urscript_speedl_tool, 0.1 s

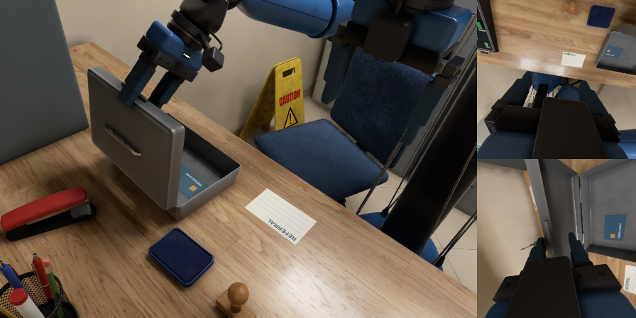R -138 321 479, -56 76 -33, 53 64 56, 48. L 170 214 332, 0 100 0, -73 0 69, 94. Camera 533, 5 67 74, 100 -7 0

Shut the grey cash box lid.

speedl(in_tool([0.009, 0.171, -0.081, 0.26, -0.28, 0.05]), a=5) # right
rq_move(127) # right
speedl(in_tool([0.001, -0.001, 0.000, 0.00, 0.00, 0.00]), a=5) # left
rq_move(0) # left
